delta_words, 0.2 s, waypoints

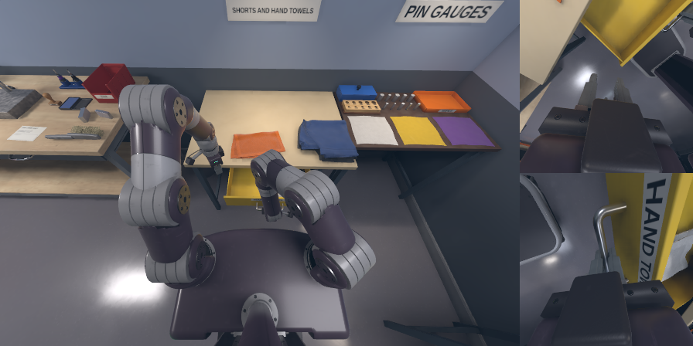R 57 894 327, 0 92 39, 0 -39 92, 12. L -192 649 434, 0 100 0, 50 0 -87, 34. Base. Head 0 58. Camera 1592, 0 85 53, 100 0 0

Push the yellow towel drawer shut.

R away 50 tipaway 6 ccw 1 close 12 L away 2 tipaway 0 B501500500 E503500
